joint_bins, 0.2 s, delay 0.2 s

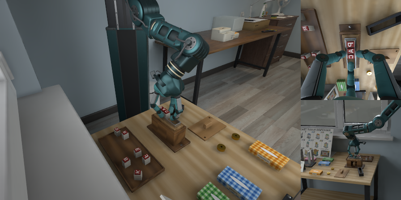R joints -41 34 46 -33 -102 -59, 447 242 104, -1 1 -100, -15 99 1, 30, tips 0 -24 153, 21 12 153, -19 11 152. Torso joints 781. Base. Camera 943 225 470, -85 -8 -53, -8 100 -2

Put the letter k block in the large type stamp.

129 105 179 129 118 154 54 128 128 128 128 128 128 128 129 128 128 128 128 128
